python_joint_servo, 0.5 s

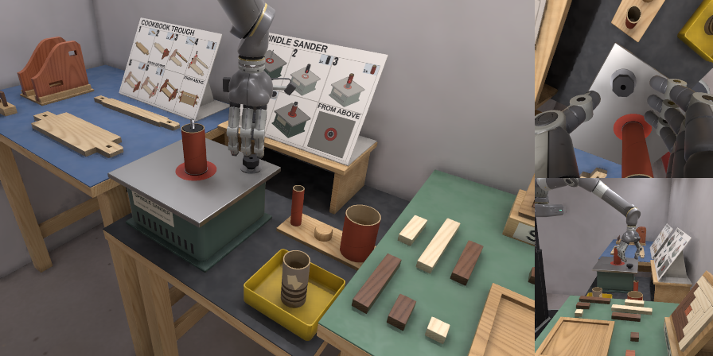R joints 29 77 50 73 137 -67 11, 718 -9 967, -1 1 -100, -78 -62 0, 70, tips 0 -47 176, 30 45 178, 0 46 178, -30 46 178. Torso joints 995. Camera 129 -654 1399, 60 60 -53, 71 -70 3
arm.servo_j([0.501, 1.348, 0.865, 1.274, 2.394, -1.177, 0.185])
arm.gripper.move(0.070)
arm.move_thumb(0.000, -0.047, 0.176)
arm.move_index(0.030, 0.045, 0.178)
arm.move_middle(0.000, 0.046, 0.178)
arm.move_ring(-0.030, 0.046, 0.178)
torso.move(0.995)

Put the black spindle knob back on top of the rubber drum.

arm.servo_j([0.484, 1.393, 0.848, 1.240, 2.364, -1.149, 0.167])
arm.gripper.move(0.060)
arm.move_thumb(0.000, -0.042, 0.176)
arm.move_index(0.030, 0.040, 0.178)
arm.move_middle(0.000, 0.041, 0.178)
arm.move_ring(-0.030, 0.041, 0.178)
